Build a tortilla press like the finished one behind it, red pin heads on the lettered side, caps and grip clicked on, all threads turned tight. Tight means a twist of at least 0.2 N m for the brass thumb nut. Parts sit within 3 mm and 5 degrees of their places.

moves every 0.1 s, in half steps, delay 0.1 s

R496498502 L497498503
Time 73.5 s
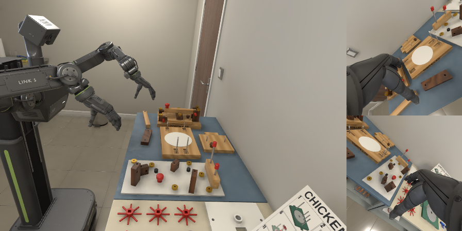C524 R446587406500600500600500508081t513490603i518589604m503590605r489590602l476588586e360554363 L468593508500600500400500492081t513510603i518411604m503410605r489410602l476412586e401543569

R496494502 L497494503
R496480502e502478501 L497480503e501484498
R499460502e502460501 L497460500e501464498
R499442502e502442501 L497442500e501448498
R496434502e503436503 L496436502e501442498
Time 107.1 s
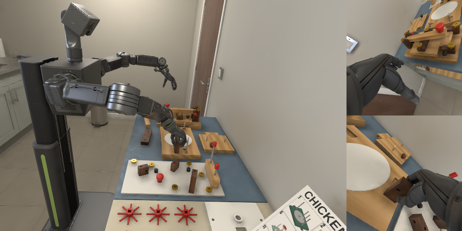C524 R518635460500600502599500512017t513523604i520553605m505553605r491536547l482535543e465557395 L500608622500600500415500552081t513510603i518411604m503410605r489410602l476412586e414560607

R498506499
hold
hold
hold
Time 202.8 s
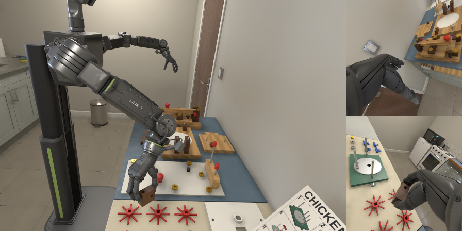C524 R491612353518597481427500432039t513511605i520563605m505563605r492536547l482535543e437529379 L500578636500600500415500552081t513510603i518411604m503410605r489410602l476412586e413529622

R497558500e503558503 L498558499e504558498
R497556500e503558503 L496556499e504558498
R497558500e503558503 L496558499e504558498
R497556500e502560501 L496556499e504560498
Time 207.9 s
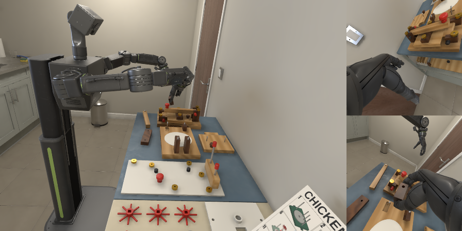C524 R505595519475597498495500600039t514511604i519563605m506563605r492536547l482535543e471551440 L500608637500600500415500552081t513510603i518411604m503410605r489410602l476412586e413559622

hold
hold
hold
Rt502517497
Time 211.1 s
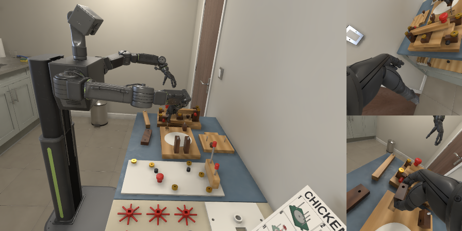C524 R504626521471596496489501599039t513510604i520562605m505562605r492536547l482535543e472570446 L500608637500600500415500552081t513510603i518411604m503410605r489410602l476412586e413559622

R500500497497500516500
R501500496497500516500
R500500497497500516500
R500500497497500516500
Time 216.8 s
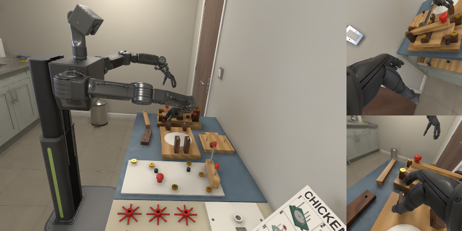C524 R503629521449586495490500600064t513501604i520577605m506577605r492534555l482533549e470573461 L500608637500600500415500552081t513510603i518411604m503410605r489410602l476412586e413559622

R495462496
R497454497e504484493
R497454497
R497462497
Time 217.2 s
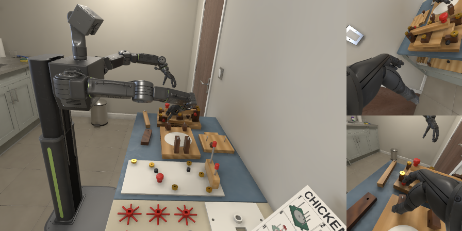C524 R503623521449586495490500600064t513501604i520577605m506577605r492534555l482533550e471570459 L500608637500600500415500552081t513510603i518411604m503410605r489410602l476412586e413559622

R495476496
hold
R495494496
hold
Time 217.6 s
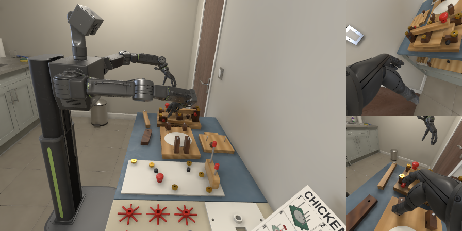C524 R503620521449586495490500600064t513501604i520577605m506577605r492534555l482533550e471568458 L500608637500600500415500552081t513510603i518411604m503410605r489410602l476412586e413559622

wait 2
R497498497502496494500
R496498499504490485500
R496496499507482472500e503494477 Le507498498
R494496498509476461500e506494464 Le507498498
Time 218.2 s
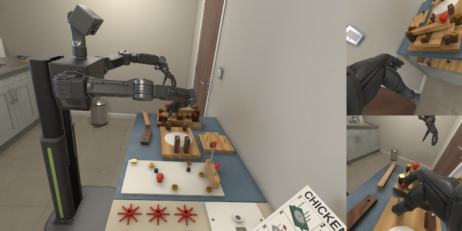C524 R504620521452587494488500599064t513501604i520577605m506577605r492534555l482533550e471567457 L500608637500600500415500552081t513510603i518411604m503410605r489410602l476412586e413559622

R494494498511472452500
R496496499513468446500
R496506499513468449500
R496518499512470453500
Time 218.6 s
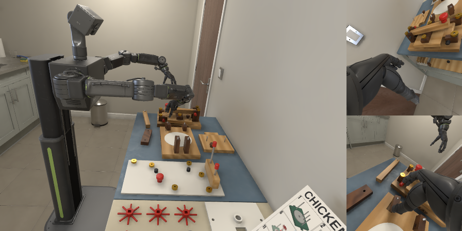C524 R504620521475597493474500596064t513501604i520577605m506577605r492534555l482533550e472564450 L500608637500600500415500552081t513510603i518411604m503410605r489410602l476412586e413559622

R496542499509478466500
R497560497505486478500
R497560497503494490500
R497546497
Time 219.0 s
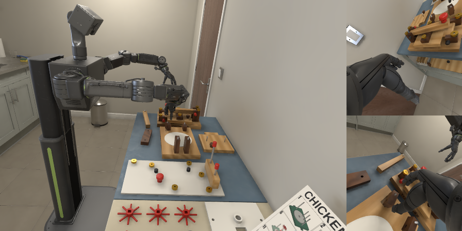C524 R504625521498600497460502592064t513501604i520577605m506577605r492534555l482533550e472565445 L500608637500600500415500552081t513510603i518411604m503410605r489410602l476412586e413559622

R497526497
hold
hold
hold
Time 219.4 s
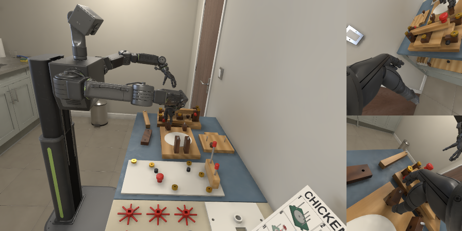C524 R504631521499600497460502591064t513501604i520577605m506577605r492534555l482533550e472569445 L500608637500600500415500552081t513510603i518411604m503410605r489410602l476412586e413559622

hold
hold
R498498499
hold
R500498497
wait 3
R498512499t500503500i500496500m500497500
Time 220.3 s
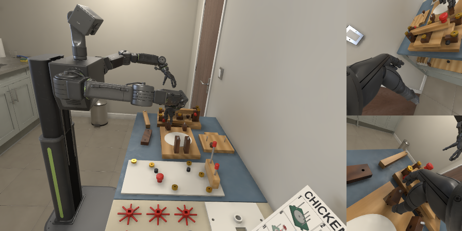C524 R505632521499600497460502591064t513501604i520577605m506577605r492534555l482533550e472569446 L500608637500600500415500552081t513510603i518411604m503410605r489410602l476412586e413559622

R496526499501498498500t500505500i500494500m500495500
R496538499t500505500i500494500m500495500
R496542499t500505500i500494500m500495500
R497536497t500505500i500494500m500495500
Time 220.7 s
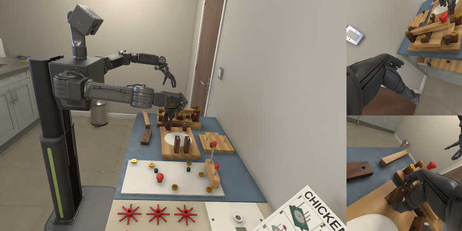C524 R505636521500600498459502591054t513506604i520571605m505572605r492534555l482533550e472571446 L500608637500600500415500552081t513510603i518411604m503410605r489410602l476412586e413559622

R497526497t500505500i500495500m500495500
R497516497t500505500i500495500m500495500
Rt500505500i500495500m500495500
Rt500499500i500500501m500495500
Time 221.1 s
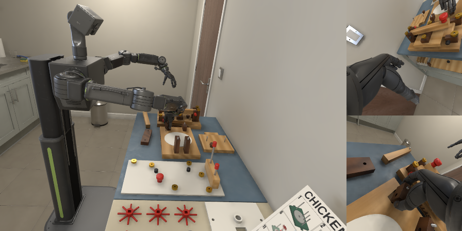C524 R505640521500600498459502591043t513511604i520565605m505566605r492534555l482533550e472575447 L500608637500600500415500552081t513510603i518411604m503410605r489410602l476412586e413559622

Ri500501500m500498500
Rt500506500i500497500
Rt500514499i499494499m500497499r500500498l500500498
Rt501518498i499493499m500494499
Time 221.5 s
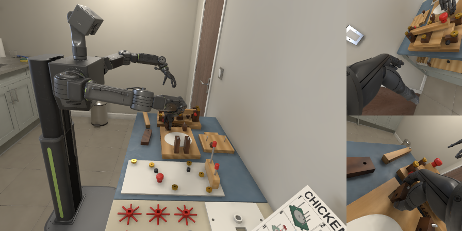C524 R505641521500600498459502591041t513511605i520564605m505565605r492534555l482533550e472575447 L500608637500600500415500552081t513510603i518411604m503410605r489410602l476412586e413559622

Rt501516497m500493498r500500497l501500498
Rt501516497i499491498m500492498l501501498
Rr500500498
Rr500500498l500500498
hold
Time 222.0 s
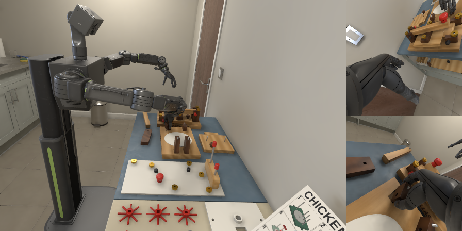C524 R505641521500600498459502591039t513512604i520564605m506564605r492534552l482534547e472575447 L500608637500600500415500552081t513510603i518411604m503410605r489410602l476412586e413559622

R497496497500504500500m499492498r500500498l500500498
R497494497500508500500
R497492497501514498500r500500498l500501498e500484487
R495492496501522498500
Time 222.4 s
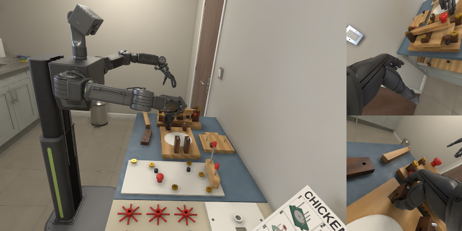C524 R504640521500600498461502592039t513512604i519564605m505564605r492534549l482534545e472575446 L500608637500600500415500552081t513510603i518411604m503410605r489410602l476412586e413559622

R495492496503526500500
R494494495503530500500r500501499l500501499
R495494496503528500500
R495494496503526500500
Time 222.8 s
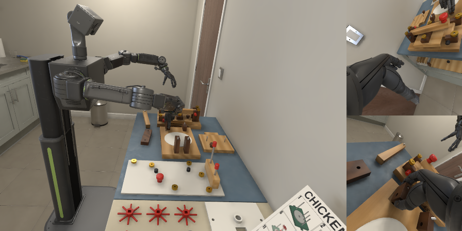C524 R504639521500600499475501597039t513512604i519564605m505564605r492534548l482535543e472571443 L500608637500600500415500552081t513510603i518411604m503410605r489410602l476412586e413559622

R495494496503522500500
R495494496501516498500i500492499r499501499
R498496496501510498500
hold
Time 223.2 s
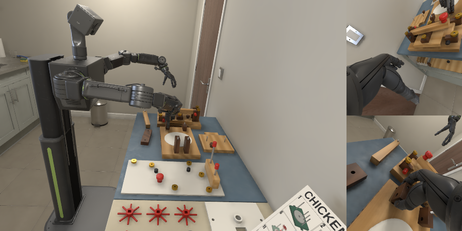C524 R504639521501600500487500599039t513512604i520564605m505564605r491535547l482536543e472569439 L500608637500600500415500552081t513510603i518411604m503410605r489410602l476412586e413559622

hold
hold
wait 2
R495500496500502500500
R495504493500504500500
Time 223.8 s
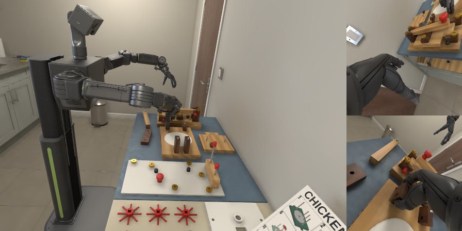C524 R504639521501600500488500599039t513512604i520564605m505564605r491536547l482536543e472568439 L500608637500600500415500552081t513510603i518411604m503410605r489410602l476412586e413559622

R495504493500502500500
R497504495500498500500
R497504495500498500500
R497504495499502502500
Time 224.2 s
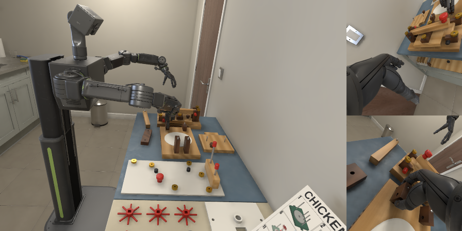C524 R504639521501600500489500599039t512513604i520564605m505565605r491536547l482536543e472568438 L500608637500600500415500552081t513510603i518411604m503410605r489410602l476412586e413559622

R497502495499506502500
R498502496500508500500
hold
hold
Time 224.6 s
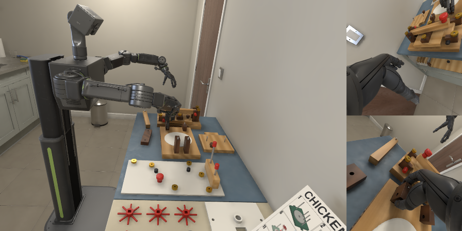C524 R504640521500600500492500600039t512513604i520564605m505565605r491536547l482536543e472568438 L500608637500600500415500552081t513510603i518411604m503410605r489410602l476412586e413559622

R497500497500500500500
R497500497500498500500
R497500497500494500500
R497500495500492500500
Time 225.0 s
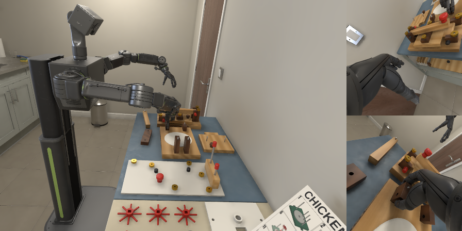C524 R504640521500600500492500600039t512513604i520564605m505565605r491536547l482536543e472568438 L500608637500600500415500552081t513510603i518411604m503410605r489410602l476412586e413559622

R497500495500492500500
R497500495500494500500
R498500496
R500500497500500500500
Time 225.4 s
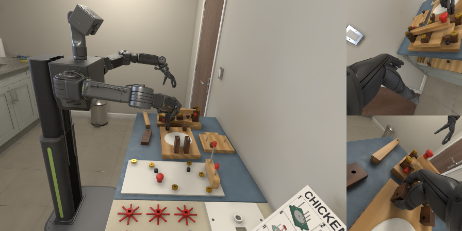C524 R504640520500600500488500599039t512513604i520564605m505565605r491536547l482536543e472569438 L500608637500600500415500552081t513510603i518411604m503410605r489410602l476412586e413559622

R500500497500504500500e501492508
R498500499500508500500e501492506
R497498500500508500500e501490506
R496500499500506500500
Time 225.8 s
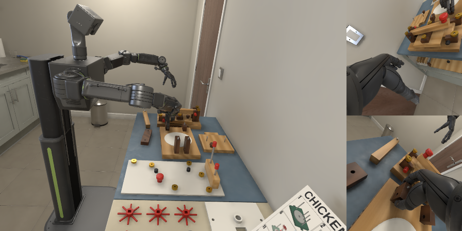C524 R504640520500600500490500600039t513513604i520564605m505565605r491536547l482536543e472568439 L500608637500600500415500552081t513510603i518411604m503410605r489410602l476412586e413558622

hold
R498498496500498500500
R498498496500496500500
hold
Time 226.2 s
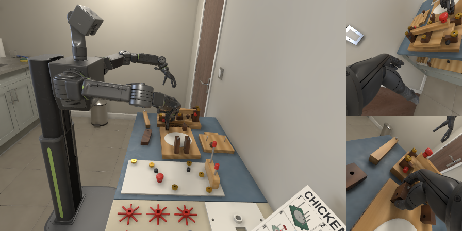C524 R504640520500600500491500600039t513513604i520564605m505565605r491536547l482536543e472568439 L500608637500600500415500552081t513510603i518411604m503410605r489410602l476412586e413559622

hold
hold
R497500497
R497502497
R497504497
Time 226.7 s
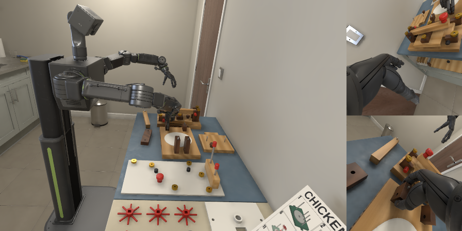C524 R504640520500600500490500600039t513513604i520564605m505565605r491536547l482536543e472568439 L500608637500600500415500552081t513510603i518411604m503410605r489410602l476412586e413559622

R498506499
R498506499
R497508497
R497506497
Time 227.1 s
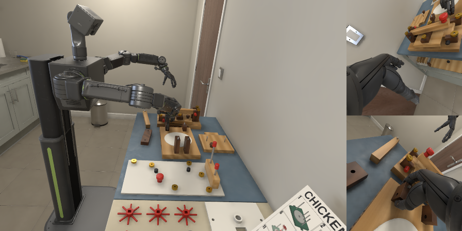C524 R504642520500600499490501600039t513513604i520564605m505565605r491536547l482536543e472569439 L500608637500600500415500552081t513510603i518411604m503410605r489410602l476412586e413559622

hold
hold
hold
Rt501512499i499493499m500494499 L500498474
Rt500504500i500498500m500498500 L506498448500502500500
